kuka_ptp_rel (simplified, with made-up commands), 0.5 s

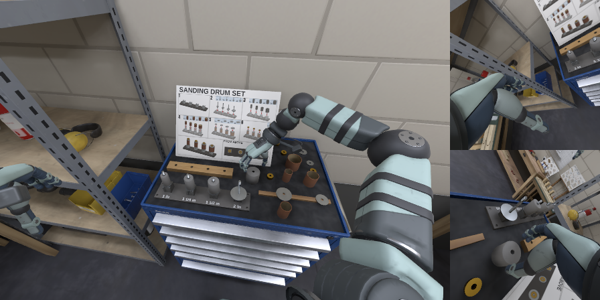R joints 117 62 68 89 67 -43 -137, 469 -295 78, -1 0 -100, 12 99 0, 63, tips 12 1 104, 20 77 105, 6 77 105, -9 34 55. L joints 169 45 60 126 73 -23 -12, 398 197 273, 1 -1 -100, -100 0 -1, 81, tips 13 10 103, 18 -89 104, 3 -89 105, -11 -90 102. Torso joints 770. Base. Camera 130 -34 548, 67 -29 -68, -39 -92 0

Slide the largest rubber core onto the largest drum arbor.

R: PTP_REL {A1 -3.95, A2 0.94, A3 -1.20, A4 1.19, A5 -4.80, A6 2.27, A7 0.12}
R: GRIP(63.1)
